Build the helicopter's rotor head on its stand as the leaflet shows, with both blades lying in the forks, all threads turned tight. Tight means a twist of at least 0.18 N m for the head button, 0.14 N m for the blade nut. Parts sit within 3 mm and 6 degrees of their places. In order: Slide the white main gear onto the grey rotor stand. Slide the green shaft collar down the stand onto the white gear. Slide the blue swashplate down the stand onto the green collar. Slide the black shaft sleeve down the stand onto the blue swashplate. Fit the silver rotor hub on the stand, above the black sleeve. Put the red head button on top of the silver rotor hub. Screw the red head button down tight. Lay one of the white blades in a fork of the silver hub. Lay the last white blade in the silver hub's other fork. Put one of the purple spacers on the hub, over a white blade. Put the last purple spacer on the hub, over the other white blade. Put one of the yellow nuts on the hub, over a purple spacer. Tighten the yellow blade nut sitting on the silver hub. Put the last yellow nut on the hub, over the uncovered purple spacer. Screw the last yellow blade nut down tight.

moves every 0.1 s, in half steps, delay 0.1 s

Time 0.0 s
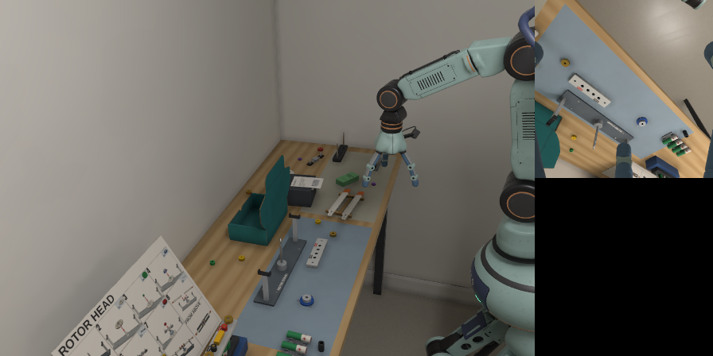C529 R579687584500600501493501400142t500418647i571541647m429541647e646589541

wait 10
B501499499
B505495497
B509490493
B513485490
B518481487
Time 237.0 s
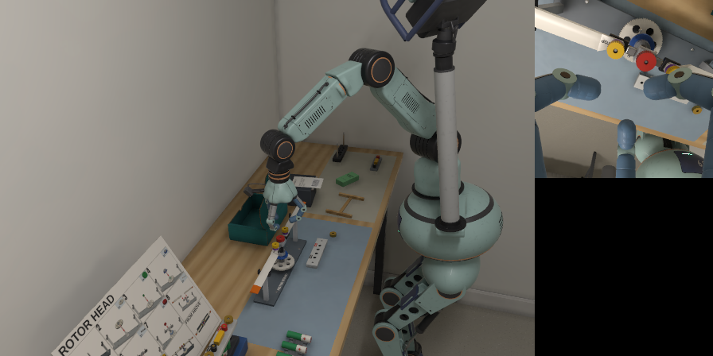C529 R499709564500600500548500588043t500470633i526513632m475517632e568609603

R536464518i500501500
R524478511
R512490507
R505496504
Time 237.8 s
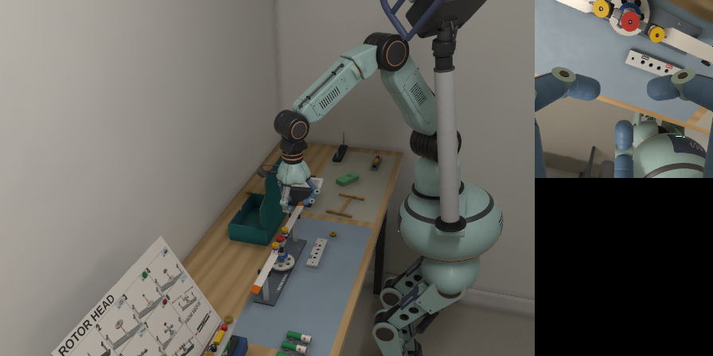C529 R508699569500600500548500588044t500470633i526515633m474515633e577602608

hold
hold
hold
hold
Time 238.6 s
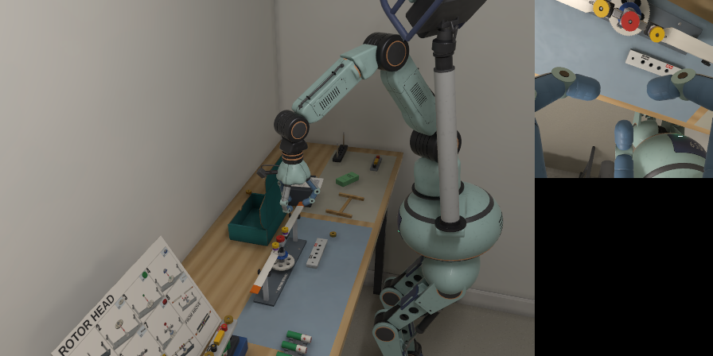C529 R508699569500600500548500588044t500470633i526515633m474515633e577602608

done
